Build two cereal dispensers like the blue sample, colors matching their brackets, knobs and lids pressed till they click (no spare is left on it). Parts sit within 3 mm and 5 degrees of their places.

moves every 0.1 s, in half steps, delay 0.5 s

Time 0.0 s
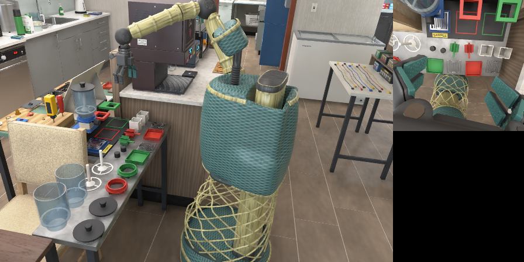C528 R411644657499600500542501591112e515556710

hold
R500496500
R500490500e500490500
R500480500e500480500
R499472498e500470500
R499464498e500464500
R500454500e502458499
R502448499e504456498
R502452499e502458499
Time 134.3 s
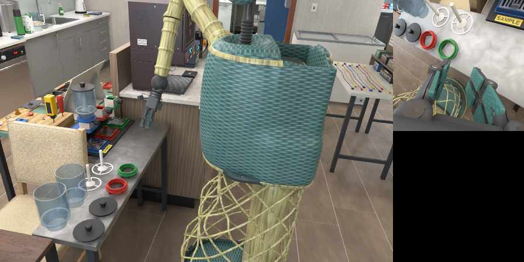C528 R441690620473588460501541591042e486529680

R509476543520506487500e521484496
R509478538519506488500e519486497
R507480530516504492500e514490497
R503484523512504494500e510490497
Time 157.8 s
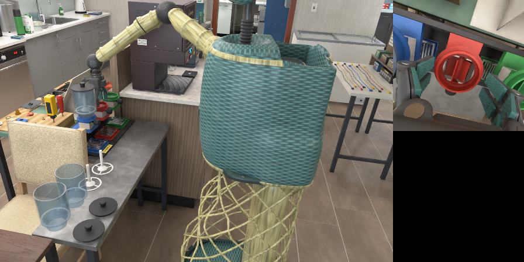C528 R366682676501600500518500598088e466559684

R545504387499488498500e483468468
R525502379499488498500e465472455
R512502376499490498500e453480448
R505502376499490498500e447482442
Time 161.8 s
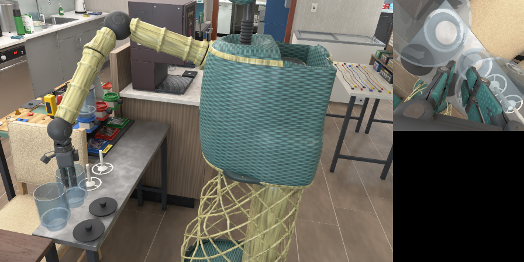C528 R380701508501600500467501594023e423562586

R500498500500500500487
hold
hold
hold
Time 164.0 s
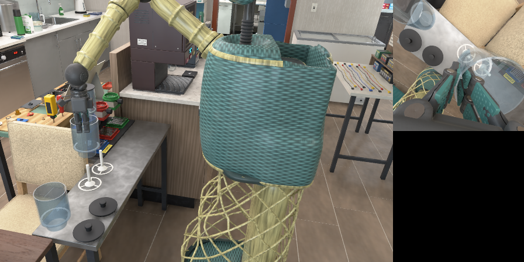C528 R388658547498600499480501598008e444528622

R515480625503510501500e567498585
R514484626503510501500e567502582
R510486628503510501500e568508579
R506486628503508501500e565514572
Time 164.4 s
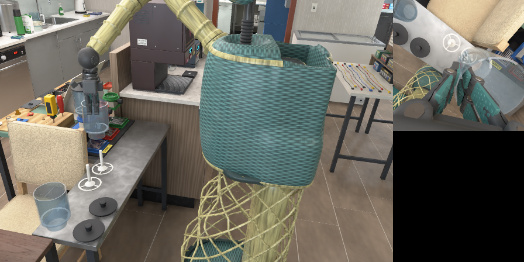C528 R392649572497600499487500599008e458522642

R498486627501510502500e565516568
R494488627501510502500e560520563
R488488628503510501500e552524556
R481488627503508501500e544526549
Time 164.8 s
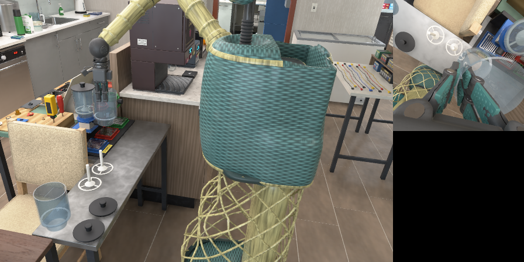C528 R395645599496600499493500600008e473522662

R473488627503508501500e536528542
R471488626503510501500e528528537
R467486623503510501500e521528532
R463488623504508503500e514528527
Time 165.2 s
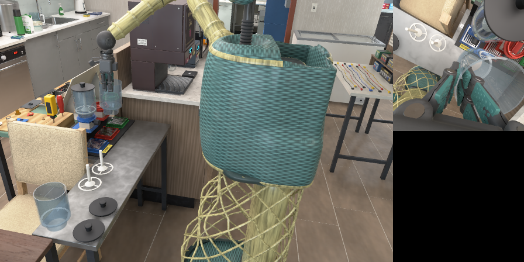C528 R395642626495600499500501600008e487526678

R461490624504508503500e507528521
R460490622503508501500e498528517
R460494622501508502500e491528514
R460498618501508502500e485530510
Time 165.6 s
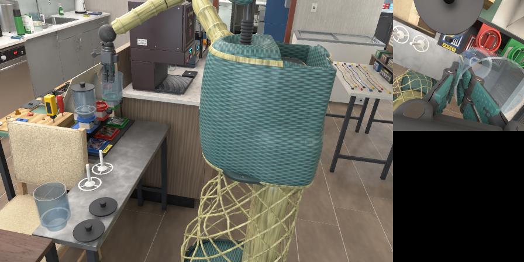C528 R390640650494600499506501600008e496532688

R467508601504508503500e481528507
R473516575504506503500e479524504
R484528547503506501500e481522503
R492534524503504501500
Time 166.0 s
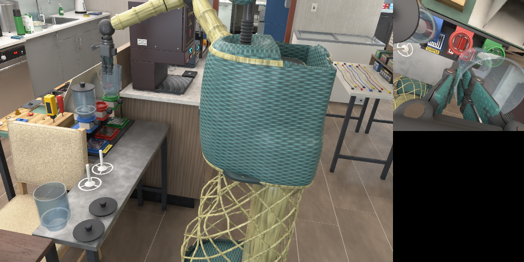C528 R381638679493600500512501599008e497539693

R497524508
hold
hold
hold
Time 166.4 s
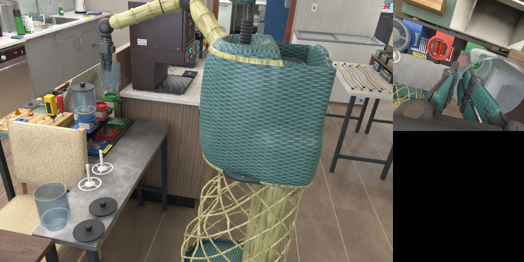C528 R374640699492600500517501598008e494545695

hold
hold
R499508498502500499500
R498516496504502500500
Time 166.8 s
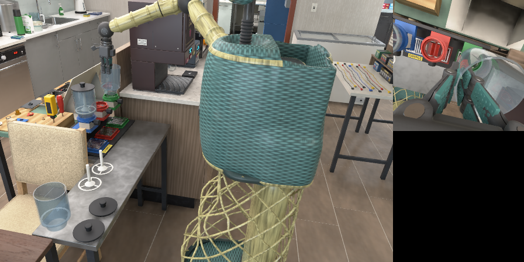C528 R374645701492600501519501598008e492548696

R498518496
R499514498
R504508498
R507502496
R505502497501500497500
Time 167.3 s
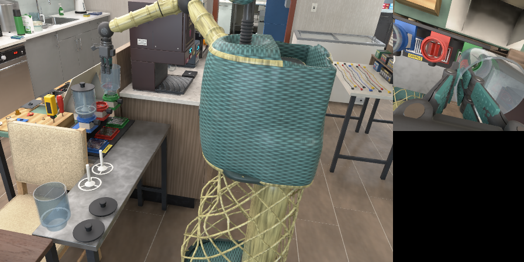C528 R373645701492600501519500598008e491548695

R497504499500500496500
R485510501499500489500
R479512502499500485500
R482508500
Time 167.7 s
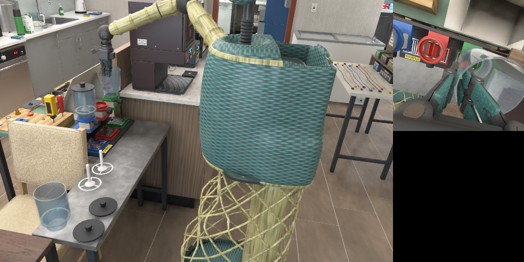C528 R373649701492600503519499598008e490549695

R496502500501500497500
R504494498
hold
hold
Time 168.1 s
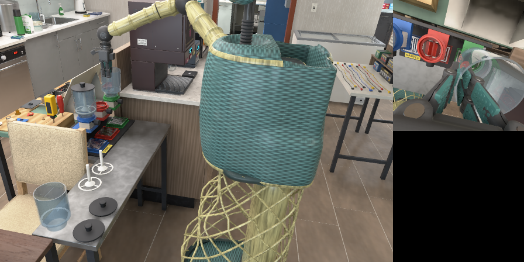C528 R373651701496600502519499598008e487550694

hold
hold
hold
R503494496
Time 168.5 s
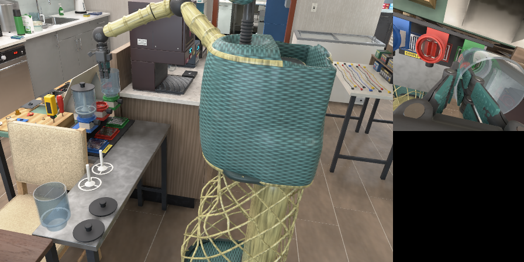C528 R371652701500600501519499598008e482551691

hold
hold
hold
R500498500
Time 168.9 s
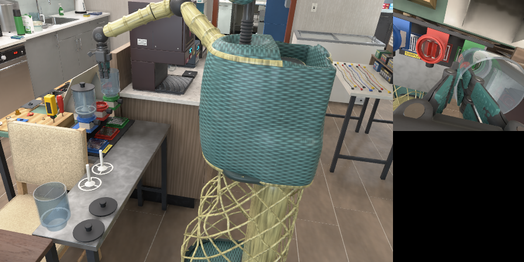C528 R370652701500600501519499598008e482551691

R499500498
hold
R501498497500500500514
hold
hold
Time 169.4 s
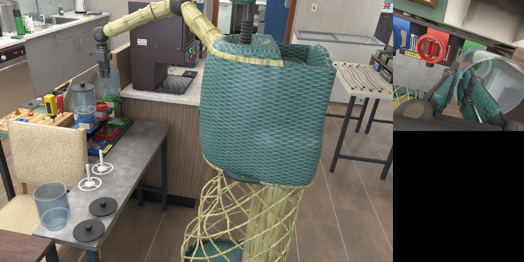C528 R371652701500600501519499598008e482551691

hold
R499500498
hold
hold
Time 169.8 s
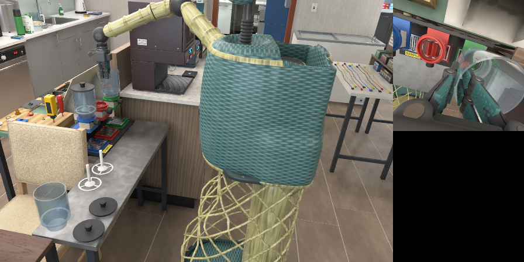C528 R371652701500600501519499598011e482551691

hold
hold
hold
hold
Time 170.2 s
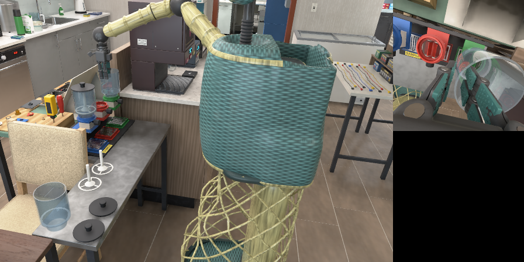C528 R370652701500600501519499598022e482551691

R499500498
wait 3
R502478499e508496503
R501456497e513490502
R501442493
R502442486500498500504
R502452465
R504466439500500500507
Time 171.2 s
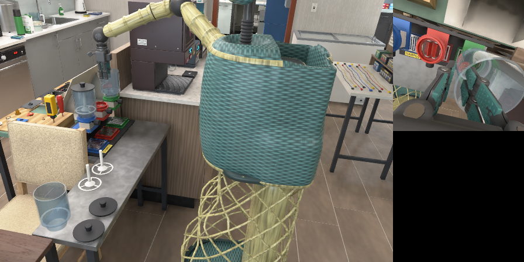C528 R370652701500600501519499598022e482551691

R508478410e502468483
R510482389501500497505e497466477
R510488376e492466472
R509494374500500500500e489466470
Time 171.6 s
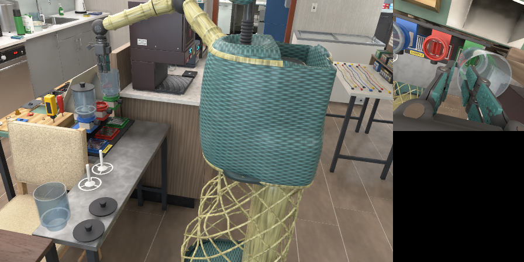C528 R370641699500600501519499598026e485547691

R509502374e482468466
R508504372e477470460
R505506371e471474457
R503508372e467476454
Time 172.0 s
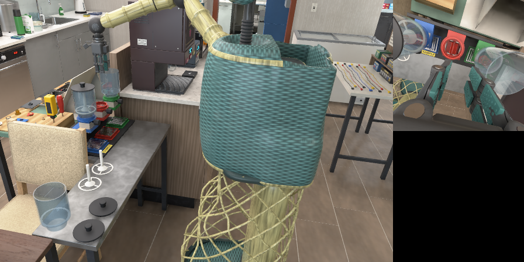C528 R372637683500600501519499598036e485540687

R503510372e463476450
R502512375e458480445
R501516376e456484442
R498520375e452488437
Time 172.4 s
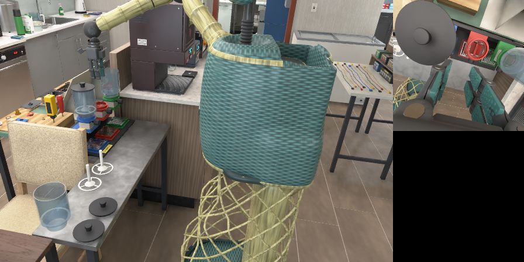C528 R374637652500600502519498598036e481533679

R496522376e450492434
R495524378e449496432
R495526378e449500427
R495530378e447502424
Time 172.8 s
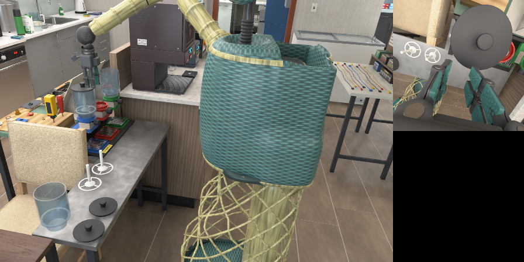C528 R374639625500600502519498598036e473527668

R494530377e448506421
R493532378e449510419
R491532378e451514415
R492534380e453516414
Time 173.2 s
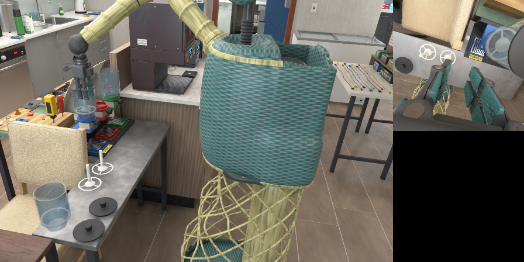C528 R373645599501600501519498598036e462525653

R494534379e455520413
R494534379e458524411
R494534379e462526409
R492534380e464530408
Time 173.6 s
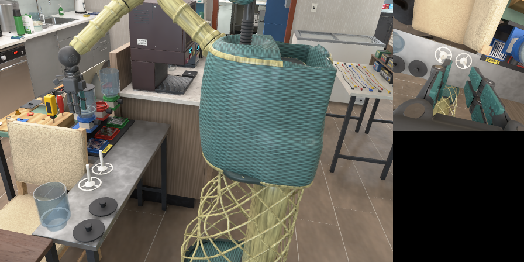C528 R372651572501600501519498598036e451526635

R492534380e465534408
R494536379e470536407
R494536379e474540407
R492534380e478544406
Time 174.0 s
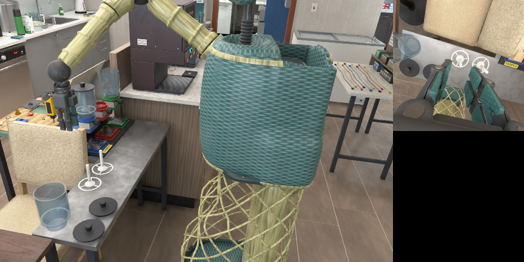C528 R371659546501600501519499598036e441530616

R493536382e481548406
R492536380e483552407
R493540382e487558405
R492544389e491562410
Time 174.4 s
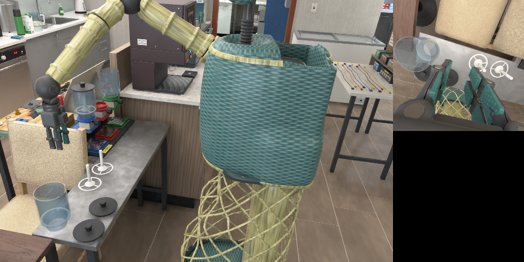C528 R369667520501600501519499598036e434538595

R494548402e494562420
R494548420e495560437
R495548451e490558467
R496546479e485552497
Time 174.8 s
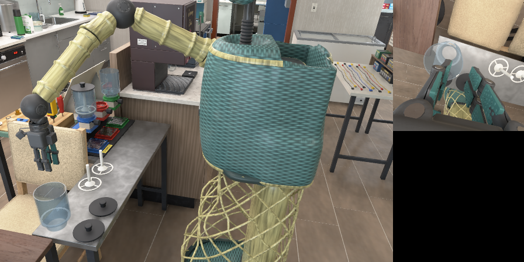C528 R368674494501600501519499598036e429548575

R498528496e489530510
hold
hold
R500498500
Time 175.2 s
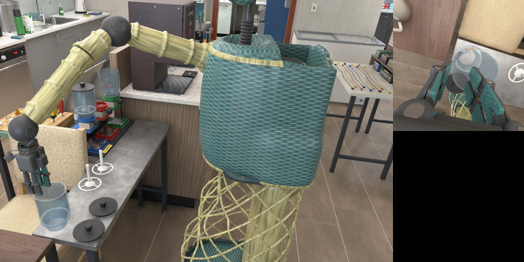C528 R367685474501600501519499598036e427562557

hold
hold
R499500503
R497502504
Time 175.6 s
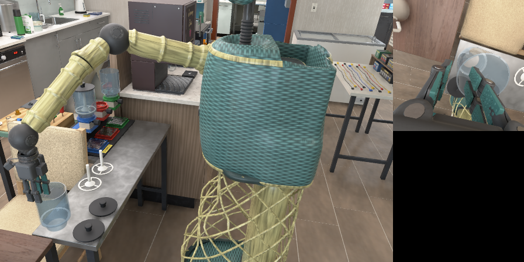C528 R366690473501600501519499598036e425570557

hold
hold
hold
R500502500500500500488
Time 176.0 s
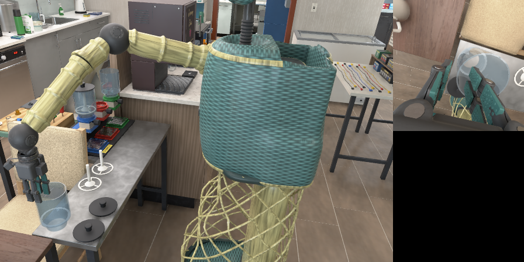C528 R366690473501600501519499598036e425570557

R503520501498500501500
R505542502497500499500
R505552502
R503546501
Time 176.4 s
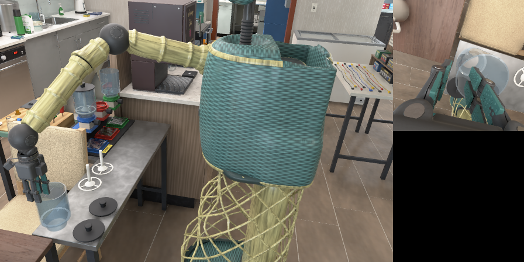C528 R366690473501600501519499598036e425570557

R502528499
hold
hold
R500498500500500500490
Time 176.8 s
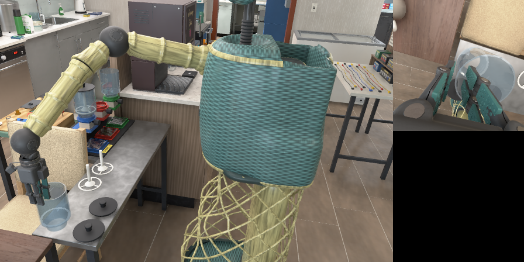C528 R367696474501600499519500598024e424572557

hold
hold
hold
R500500500500500500486
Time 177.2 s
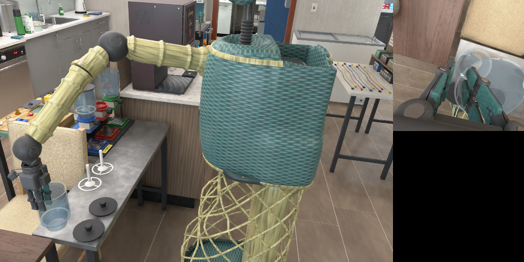C528 R367701474501600499519500598024e424577556

hold
hold
hold
hold
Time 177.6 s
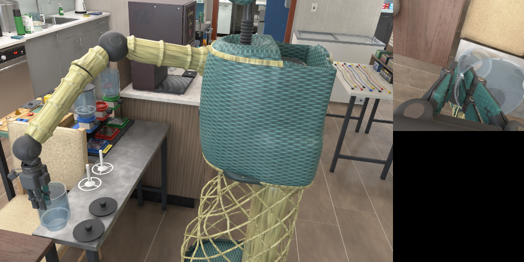C528 R366701474501600499519500598014e424577556

hold
hold
hold
R502500499
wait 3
R502476504
R506454511e504462521
R510436533501500502500e505440540
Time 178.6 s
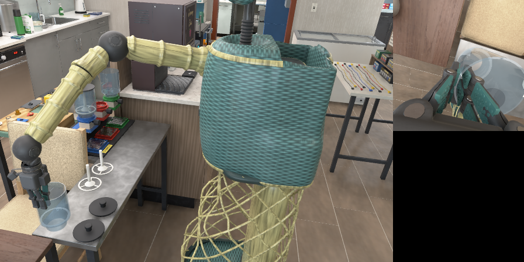C528 R367701474501600499519500598008e424577556

R522432559e508424559
R528430585e512412575
R532434601500500500500e517410586
R534436609e522412590
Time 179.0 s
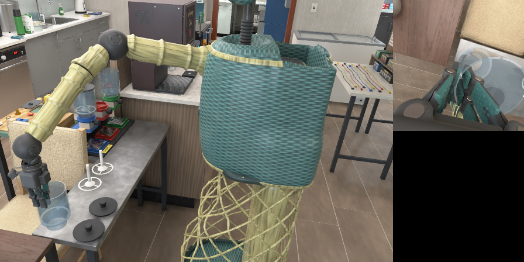C528 R367698474501600499519501598008e424575556

R535438610502500499500e527420592
R534440613e531426594
R535444615502500499500e535432594
R531446617503500501500e538436595
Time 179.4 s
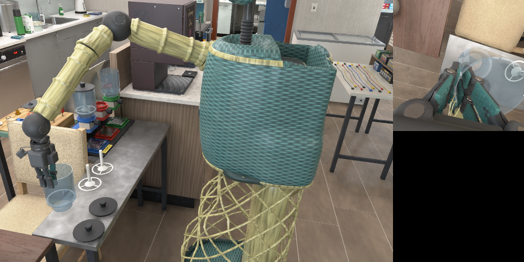C528 R372684488500600499519501598008e426559568

R529448616e543442595
R527448617e546448598
R525450618e551454598
R522452621503500501500e553460598
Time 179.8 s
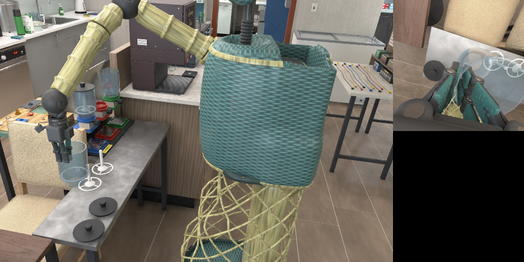C528 R379672512499600499519502598008e432541588

R521454622e556466599
R519458623e559472600
R516460622e562480598
R515464625e564484597
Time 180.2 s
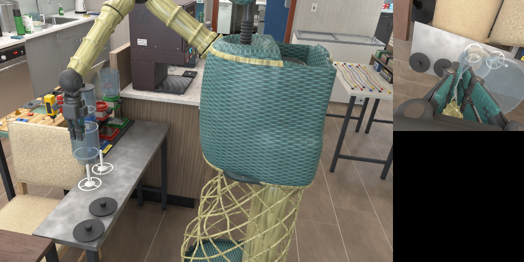C528 R385662533498600499519501598008e441528609

R514464626503500501500e567490594
R512466627e569494593
R510468628e569500590
R507468627503500501500e570504587
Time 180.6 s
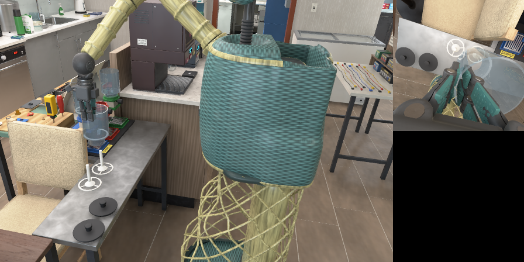C528 R390652562497600499519501598008e453521630

R505470626e572510582
R503470627503502501500e569514577
R498470627e566518571
R491470626501500502500e560520563
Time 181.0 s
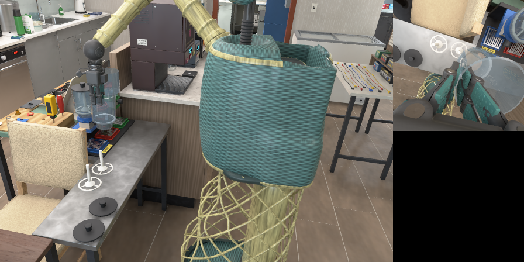C528 R392645586496600500519501598008e468519651

R482474626e552524556
R469478622504500503500e534528543
R451484618e512530532
R428498605e481532515
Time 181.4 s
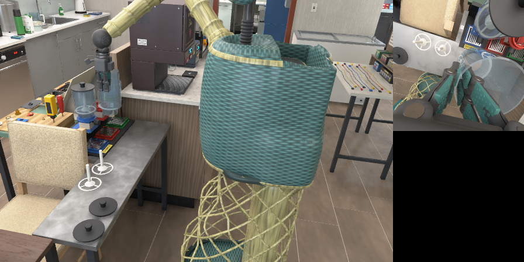C528 R394638616495600500519501598008e483521670

R412512591504502503500e455534501
R411528567e441536490
R422538545502500504500
R449548524
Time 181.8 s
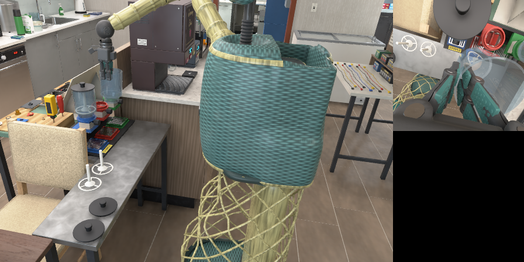C528 R389633643494600500519501598008e494527683

R473548509
R489530501
R497510499
hold
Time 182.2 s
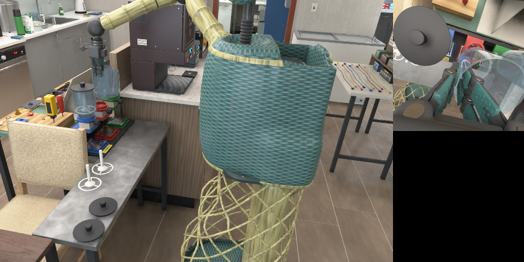C528 R372637660493600501519500598008e487535684

R502496499503500501500
hold
R499498498
hold
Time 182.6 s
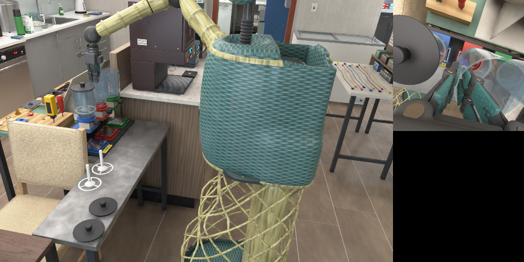C528 R366645662492600501519500598008e479540683

hold
hold
R503496496
hold
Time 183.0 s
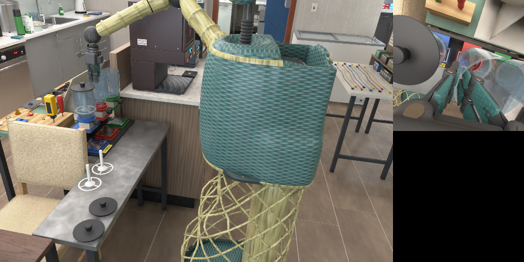C528 R366645662492600502519500598008e479539682

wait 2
R498508501
R496518502
R498520501
R500514500
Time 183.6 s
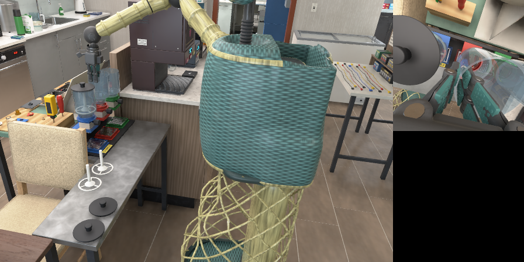C528 R366645662492600502519500598008e479539682

R505508497e501508506
R507502496e504506507
R504502498501500497500e498504501
R497506499500500496500e488506495
